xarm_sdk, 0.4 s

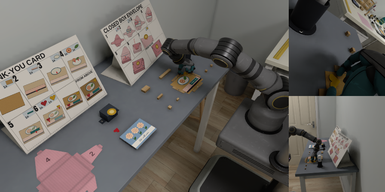R 484 -72 0, 0 0 -100, -62 -79 0, 14, tips 14 21 91, 14 58 92, 6 37 59. Base. Camera 46 822 765, 45 -57 -69, -78 -62 0
arm.set_servo_cartesian([484.1, -71.8, -0.1, 180.0, 0.1, -38.1])
arm.set_gripper_position(146)
arm.move_thumb(14.1, 20.8, 90.5)
arm.move_index(14.2, 57.7, 91.7)
arm.move_middle(5.5, 36.8, 58.7)
base.move(0.0, 0.0, 0.0)

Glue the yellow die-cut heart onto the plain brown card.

arm.set_servo_cartesian([484.0, -72.2, 7.4, 180.0, 0.1, -38.1])
arm.set_gripper_position(69)
arm.move_thumb(15.0, 25.7, 90.5)
arm.move_index(15.2, 53.0, 91.7)
arm.move_middle(5.5, 36.8, 62.7)
base.move(0.0, -0.1, 0.0)
